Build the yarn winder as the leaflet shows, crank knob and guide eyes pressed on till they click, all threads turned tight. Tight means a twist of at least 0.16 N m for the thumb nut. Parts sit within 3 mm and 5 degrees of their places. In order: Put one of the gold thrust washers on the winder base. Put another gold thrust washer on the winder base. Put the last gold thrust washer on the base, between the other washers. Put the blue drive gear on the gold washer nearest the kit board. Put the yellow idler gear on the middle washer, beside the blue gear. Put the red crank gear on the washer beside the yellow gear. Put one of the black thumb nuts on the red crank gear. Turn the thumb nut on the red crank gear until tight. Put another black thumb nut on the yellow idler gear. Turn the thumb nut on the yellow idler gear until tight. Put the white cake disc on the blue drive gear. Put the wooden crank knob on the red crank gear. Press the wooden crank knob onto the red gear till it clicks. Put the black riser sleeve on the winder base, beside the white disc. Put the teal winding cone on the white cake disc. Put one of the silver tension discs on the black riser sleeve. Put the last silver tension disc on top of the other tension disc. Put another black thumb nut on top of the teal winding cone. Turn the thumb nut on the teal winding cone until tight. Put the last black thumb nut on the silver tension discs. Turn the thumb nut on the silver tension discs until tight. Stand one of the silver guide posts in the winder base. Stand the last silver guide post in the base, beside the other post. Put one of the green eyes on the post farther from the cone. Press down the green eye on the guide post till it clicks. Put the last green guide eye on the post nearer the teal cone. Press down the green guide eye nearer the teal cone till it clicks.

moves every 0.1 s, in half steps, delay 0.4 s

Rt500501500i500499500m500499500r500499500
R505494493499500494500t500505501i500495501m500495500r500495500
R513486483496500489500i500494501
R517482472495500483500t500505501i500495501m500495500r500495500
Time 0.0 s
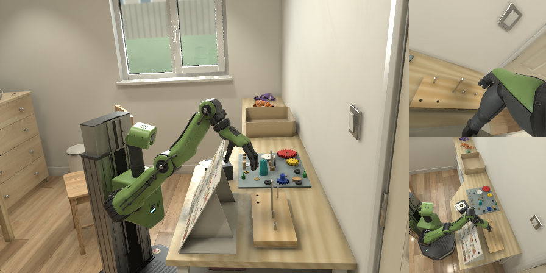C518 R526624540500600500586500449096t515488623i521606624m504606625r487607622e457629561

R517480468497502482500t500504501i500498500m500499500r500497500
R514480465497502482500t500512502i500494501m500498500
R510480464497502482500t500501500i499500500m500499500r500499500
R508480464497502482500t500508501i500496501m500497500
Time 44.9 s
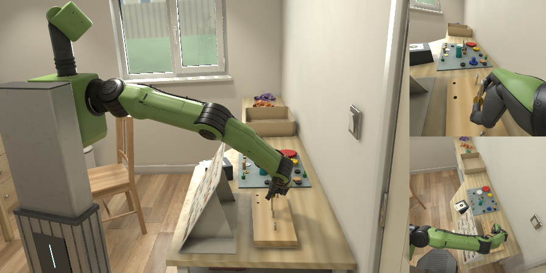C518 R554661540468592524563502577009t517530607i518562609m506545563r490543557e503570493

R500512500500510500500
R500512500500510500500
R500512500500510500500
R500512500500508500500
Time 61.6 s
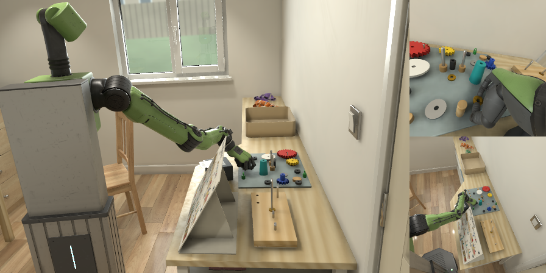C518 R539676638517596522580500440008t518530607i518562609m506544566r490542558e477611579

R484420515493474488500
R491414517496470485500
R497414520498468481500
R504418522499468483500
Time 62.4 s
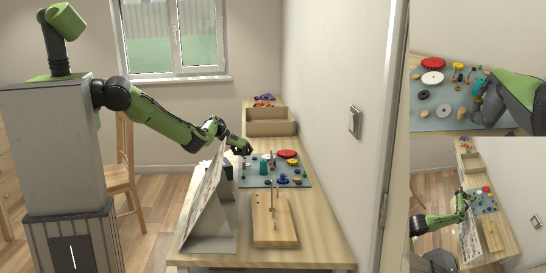C518 R537658642523595522590488459009t518530607i518562609m506545563r490543556e484609570

R518448517504468479500
R522456516503468480500
R527466515501468482500
R530474513501468482500
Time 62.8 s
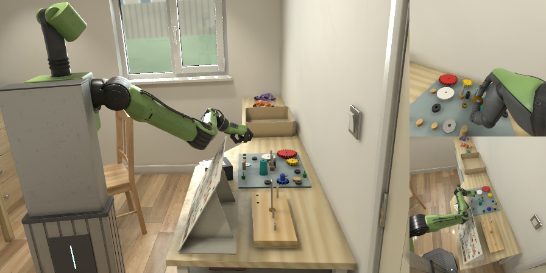C518 R539642646531591529595475479009t518530607i518562609m506545563r490543556e490603564

R533480507501466484500
R534486504499464486500
R534496502496464491500
R536506498494464495500
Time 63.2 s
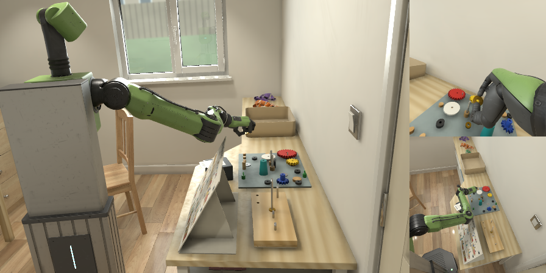C518 R544633650536585538592461500009t518530607i518562609m506545563r490543556e497594558

R534516492492464499500
R535522486490464503500
R530528477488464507500
R527530469486466508500
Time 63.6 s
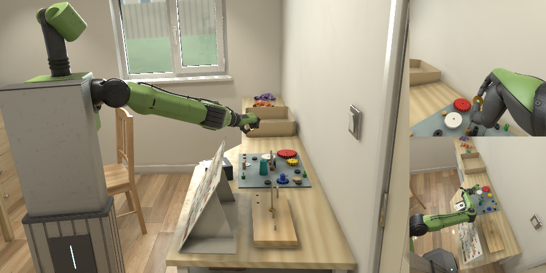C518 R551630652533582546585453523009t518530607i518562609m506545563r490543556e503581553

R521530461484466509500
R518526454483468511500
R515522448483468513500
R511518441483470513500
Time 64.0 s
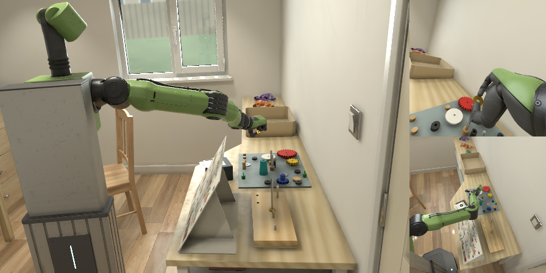C518 R558635648518587546576458550009t518530607i518562609m506545563r490543556e505571553

R506516435483470513500
R502510430481470515500
R498506426481470515500
R494500424481470515500
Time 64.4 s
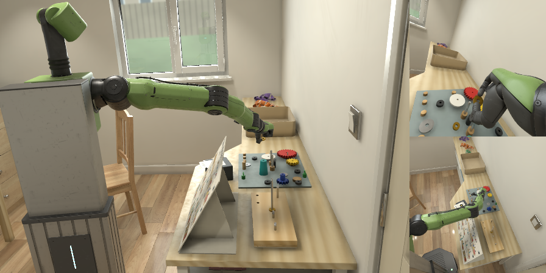C518 R561640640504592539566468568009t518530607i518562609m506545563r490543556e506568553

R492498428484474515500
R490496434484478512500
R491496446487482510500
R492494460490486507500
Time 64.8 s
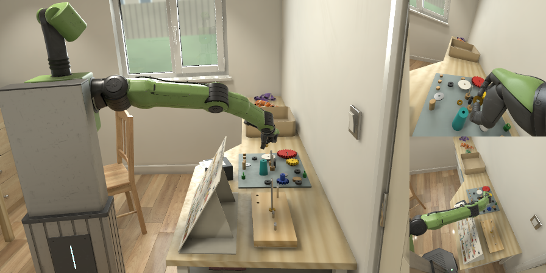C518 R561643623486596524550486585009t518530607i518562609m506545563r490543556e506566553

R495496476
R497498492
hold
hold
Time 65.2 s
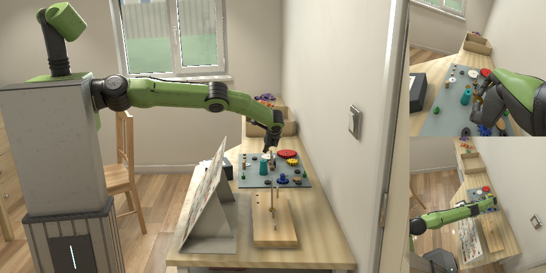C518 R559643611476596513539497592009t518530607i518562609m506545563r490543556e506565553

hold
hold
R498500501
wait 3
B500500497
B500500487
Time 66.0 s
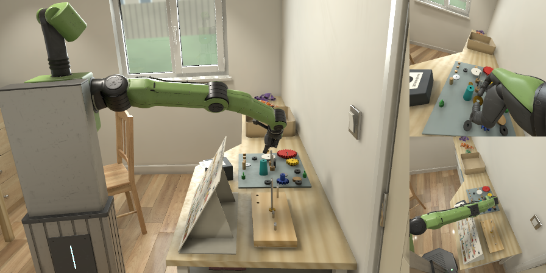C518 R559642608474596510536500593009t518530607i518562609m506545563r490543556e506565553

B500500472
R501500494 B500500456
B500500443
B500500433
R500498497 B500500426
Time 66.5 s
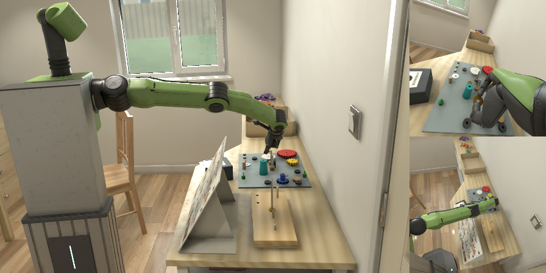C518 R560642605474596510538500593009t518530607i518562609m506545563r490543556e507565551

Rt499509495i502489494 B500500422
B500500422
B501500425
B501500431
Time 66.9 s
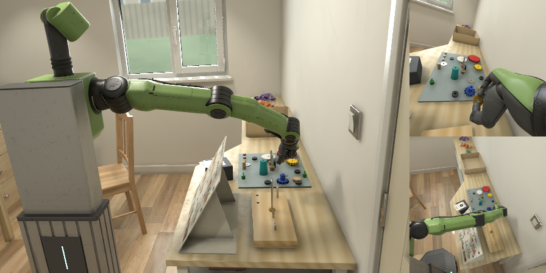C518 R572642568477596515555500584009t518530607i518562609m506545563r490543556e509565525

B500500440
B499500450
R499500502 B500500464
R498500504 B500500480
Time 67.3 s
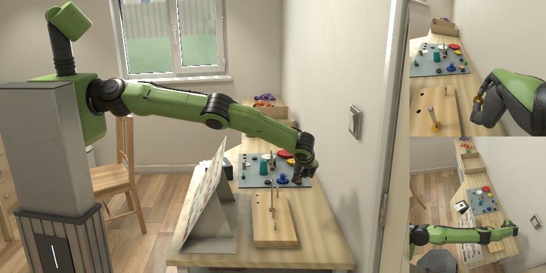C518 R577642526481596520571500570009t517530607i518562609m506545563r490543556e506565498

hold
R501498509
hold
hold
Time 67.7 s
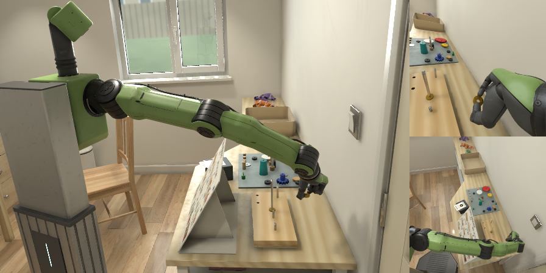C518 R576642504483596522579500561009t517530607i518562609m506545563r490543556e502565484

R499500497
hold
hold
hold
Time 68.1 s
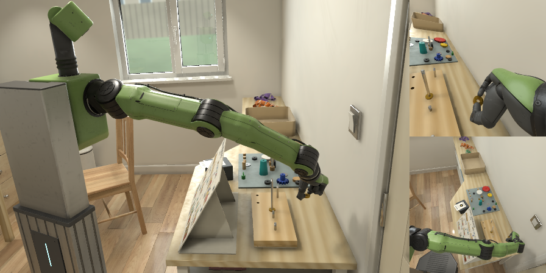C518 R576642506483596522579500562009t517530607i518562609m506545563r490543556e503565485

R487516501500496500500
R471536503502494501500
R457550505503492503500
R451554504503490503500
R448556505502488501500
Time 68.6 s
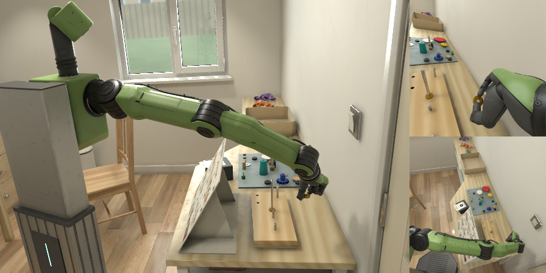C518 R575643506483596522578500562009t517530607i518562609m506545563r490543556e502565484

R447556505502490501500
R452548507504492501500
R457540505504494501500
R465534506502496501500
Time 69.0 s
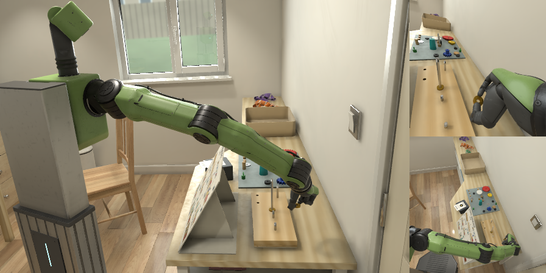C518 R566654506480595522574500567009t517530607i518562609m506545563r490543556e500570480

R473526504
R484514502
R493504502
R497500501500500500500
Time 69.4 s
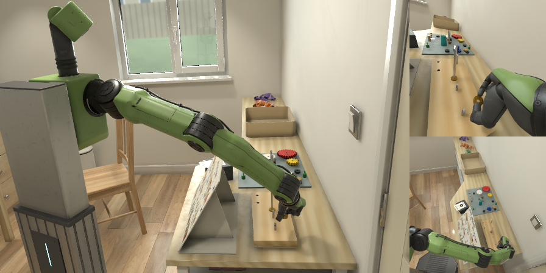C518 R558663507478595523571499571009t517530607i518562609m506545563r490543556e497573477

hold
hold
R496498500500498500500
R491500501500494500500
R488500502500492500500
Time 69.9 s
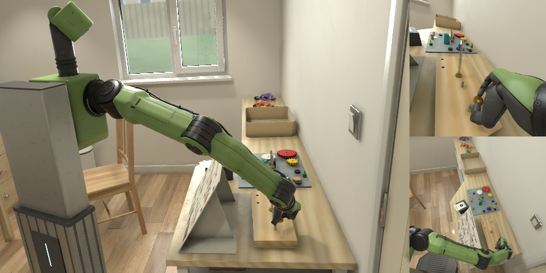C518 R555665508478595523570499571009t517530607i518562609m506545563r490543556e496574476

R488502502499492502500
R488502502499494502500
R488502502499494502500
R491502501
R493504502498500499500
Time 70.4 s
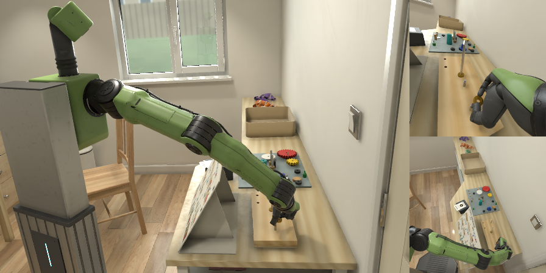C518 R553666508477595522568499573009t517530607i518562609m506545563r490543556e496574476

R496506500498504499500
R498506499500504500500
R500506500500504500500
R502506501501504498500
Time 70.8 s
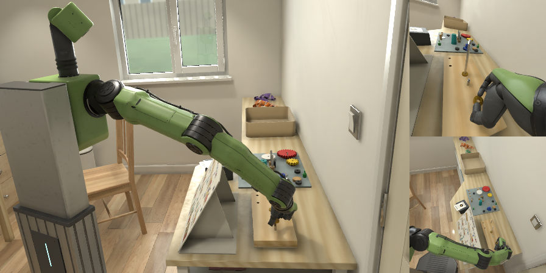C518 R551666508475594521565501576009t517530607i518562609m506545563r490543556e496574476

R500506500500504500500
R498504499500504500500
R498504499500504500500
R500506500500506500500
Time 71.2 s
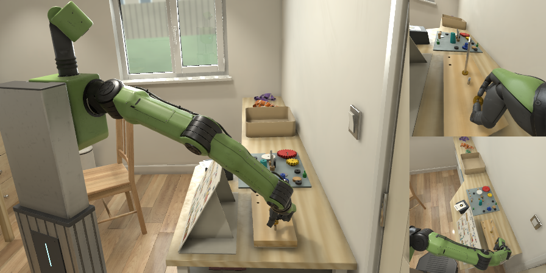C518 R551667508476595521567501574009t517530607i518562609m506545563r490543556e495574475

R500508500500506500500
R500508500500506500500
R500506500500506500500
R500506500
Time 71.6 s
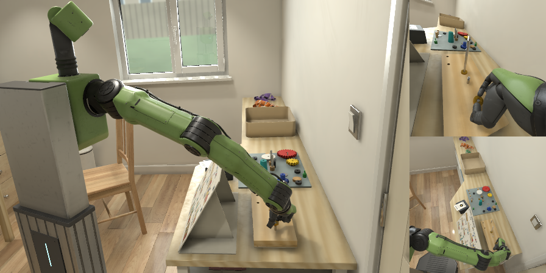C518 R551669508476595522569500573009t517530607i518562609m506545563r490543556e495575475

R499504502500504500500
R500504500500504500500
R498508499500506500500
R498510499500508500500
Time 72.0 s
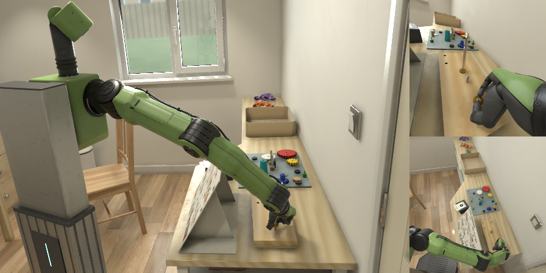C518 R551670508477595523572501569009t517530607i518562609m506545563r490543556e494576474

R500510500500508500500
R500510500500508500500
R500510500500510500500
R500510500500510500500
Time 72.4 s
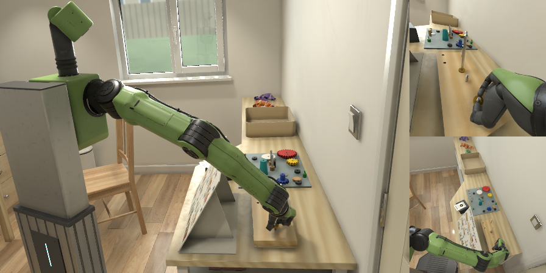C518 R551671508478595524574501567009t517530607i518562609m506545563r490543556e494576474

R500508500
hold
hold
hold
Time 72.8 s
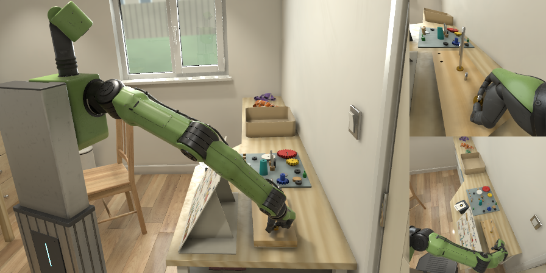C518 R551674508480595525579501561009t517530607i518562609m506545563r490543556e493578473

Rt500504498i501494497
Rt501500500i500499500
Rt500498500i500502500
Rt500497500i500503500
Rt499495500i499505500
Rt499495500i499507500m500499504r500498504
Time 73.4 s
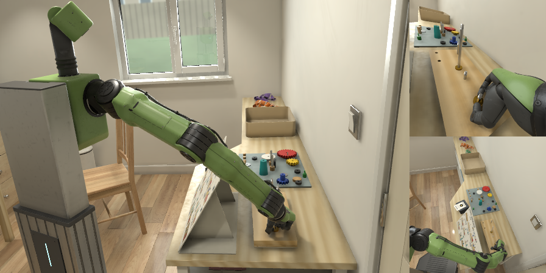C518 R551674508480595525580500560009t517530607i518562609m506545563r490543556e492579473

Ri499505499m500498507r500497506
Rt500499499m500498507r500497507
Rm500500506r500499505
Rm500501504r500500504
